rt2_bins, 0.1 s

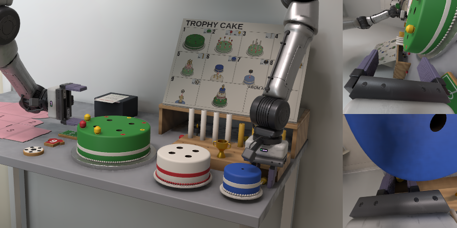R -273 -305 13, 0 0 -100, 65 76 0, 28. L 149 96 110, -64 -77 0, 0 0 -100, 94. Base. Camera -1219 235 465, 92 -29 -26, -29 -96 4

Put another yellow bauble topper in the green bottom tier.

0 128 128 128 128 128 128 191 128 128 128 128 128 128 0 128 128 128
